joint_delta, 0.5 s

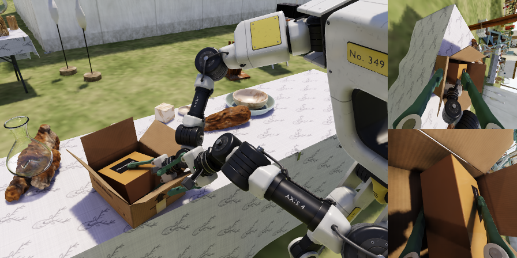R joints 89 33 -127 76 -15 -58 -97, 684 -425 78, 72 -39 -57, 28 -59 76, 124. L joints 68 3 -60 86 -40 -51 -35, 618 -160 278, 54 -52 -66, 29 -62 73, 50. Torso joints 534. Camera 750 484 856, -27 -81 -52, -95 32 -1

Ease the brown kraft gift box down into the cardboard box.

R507528525517489574510500 L501499501498499500500500
